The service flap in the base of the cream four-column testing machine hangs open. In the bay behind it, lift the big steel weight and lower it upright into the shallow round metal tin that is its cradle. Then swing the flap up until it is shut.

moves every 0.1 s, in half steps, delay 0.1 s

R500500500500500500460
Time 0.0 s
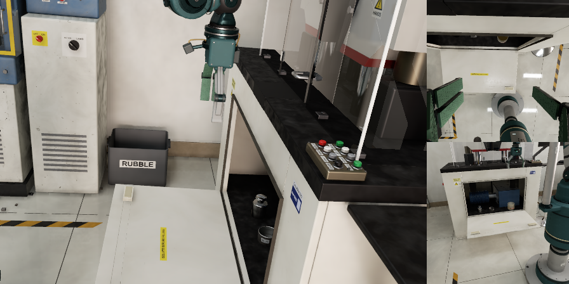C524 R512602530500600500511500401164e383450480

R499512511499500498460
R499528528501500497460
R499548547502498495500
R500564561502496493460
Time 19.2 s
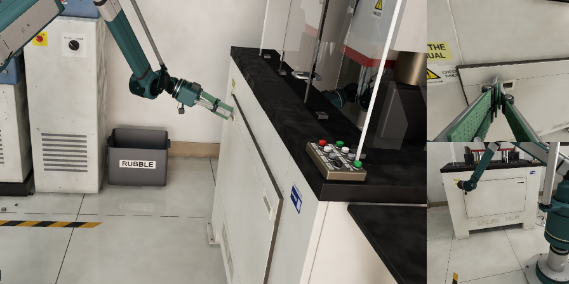C524 R530653668594534489488500401000e409519580

R441478507501500502540
R427474508501500502540
R421470510500500500540
R429474508498502501540
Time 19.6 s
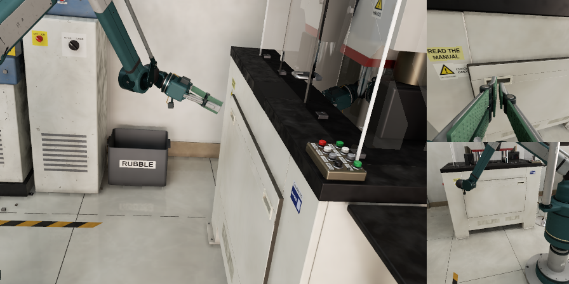C524 R514647670593534490490501401025e400511579

R443480507498502501540
R463486504500502500540
R482494504500502500540
R496500501499502498540
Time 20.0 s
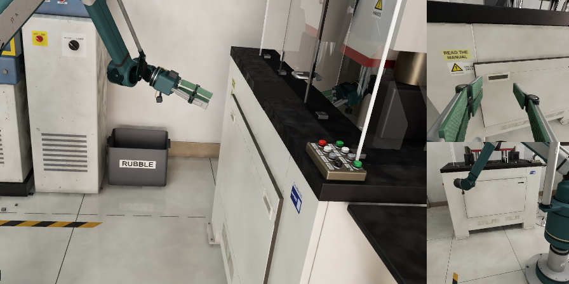C524 R505643671593535490489500401100e394508579

R502500499499500498540
R500500500500500500540
R499500498500500500531
hold
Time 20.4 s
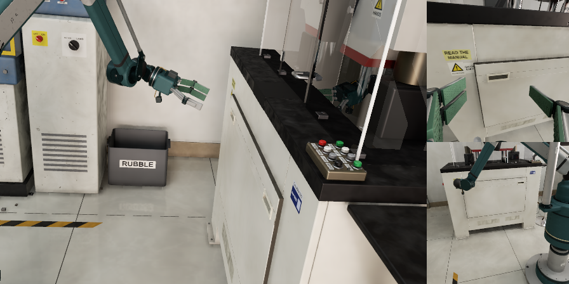C524 R505643671593534490489500401164e394508579

hold
hold
hold
hold
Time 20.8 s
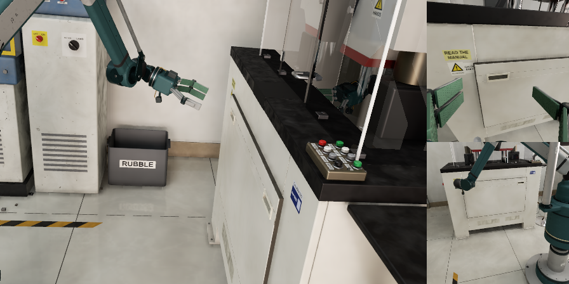C524 R505643671594534490489500401164e394508579

hold
hold
hold
hold
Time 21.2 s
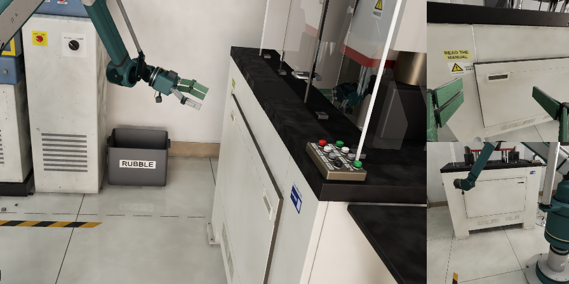C524 R505643671594534490489500401164e394508579

done
